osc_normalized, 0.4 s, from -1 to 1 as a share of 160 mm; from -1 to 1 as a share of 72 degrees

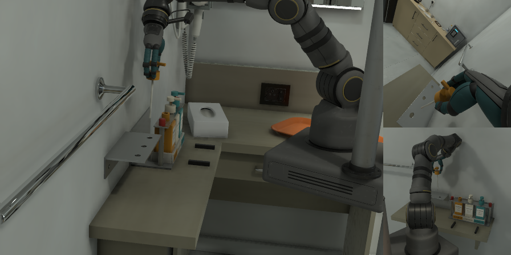R 417 324 284, 0 1 -100, -40 92 0, 25, tips 13 19 104, 17 58 105, 3 57 105. Base. Camera -360 1397 571, 50 -81 -30, -84 -54 5

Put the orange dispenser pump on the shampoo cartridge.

[0.225, -0.570, -0.077, -0.004, -0.002, -0.079, 0.73, 0.001, -0.004, 0.005, 0.002, -0.003, -0.002, 0.000, 0.000, 0.000, 0.000, 0.000, 0.000]
